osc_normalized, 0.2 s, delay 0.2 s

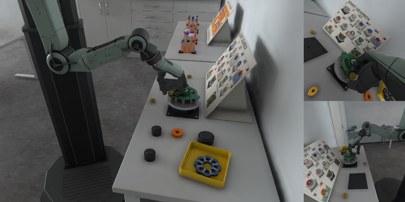R 249 451 108, 0 0 -100, 20 98 1, 30, tips 20 31 148, 31 80 150, 8 81 149, -13 49 80. Base. Camera 1046 167 603, -81 20 -54, 25 97 -2

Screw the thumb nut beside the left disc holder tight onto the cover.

[0.000, -0.006, 0.000, -0.013, -0.001, -0.012, 0.64, 0.001, 0.011, 0.000, 0.000, -0.012, 0.000, 0.000, -0.012, 0.000, 0.000, 0.000, 0.000, 0.000, 0.000, 0.000]
